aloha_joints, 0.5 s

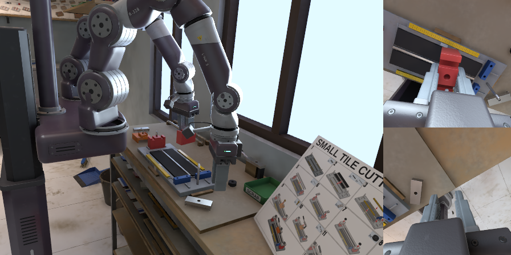R joints 46 11 37 104 0 28 -23, 290 -425 144, 0 0 -100, -39 -92 0, 28. L joints -44 26 22 95 -12 34 67, 381 -85 163, 13 4 -99, 22 -98 0, 29. Torso joints 752. Base. Camera -117 -946 497, 49 82 -30, 86 -50 6
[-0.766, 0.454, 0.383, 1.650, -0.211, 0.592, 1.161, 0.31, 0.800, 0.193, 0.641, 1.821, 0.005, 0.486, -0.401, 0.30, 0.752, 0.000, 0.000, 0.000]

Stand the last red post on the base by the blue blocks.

[-0.984, 0.670, 0.274, 1.360, -0.166, 0.772, 1.149, 0.20, 0.799, 0.192, 0.641, 1.822, 0.006, 0.486, -0.401, 0.30, 0.752, 0.000, 0.000, 0.000]
